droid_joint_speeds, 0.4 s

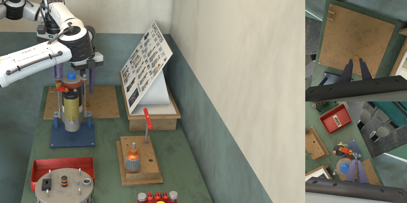R joints 104 9 -86 91 -77 96 -127, 406 22 246, 1 0 -100, -50 86 0, 9. L joints 99 16 -122 60 -66 70 127, 588 153 77, 0 0 -100, 100 0 0, 26. Torso joints 359. Base. Camera -68 -1226 846, 52 71 -47, 82 -56 7

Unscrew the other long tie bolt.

[-0.03, 0.01, 0.04, 0.02, -0.04, 0.02, -0.53, 1.00, 0.00, 0.00, 0.00, 0.00, 0.00, 0.00, 0.00, 0.80, 0.000, 0.000, 0.000, 0.000]
